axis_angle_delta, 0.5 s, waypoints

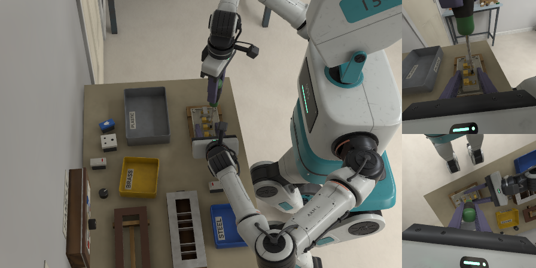R 392 -48 190, 1 0 -100, 46 89 1, 29. L 402 -49 29, 9 -85 -51, -99 -11 0, 50. Base. Camera 510 872 1243, -6 -59 -80, -100 2 5

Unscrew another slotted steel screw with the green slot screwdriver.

right position: 0.1 0.0 0.4; rotation: 0.01 0.04 -1.00 5.7; gripper: 0.0
left position: -0.1 0.2 -1.0; rotation: 0.98 0.15 -0.15 1.9
base: -0.1 0.0 0.0
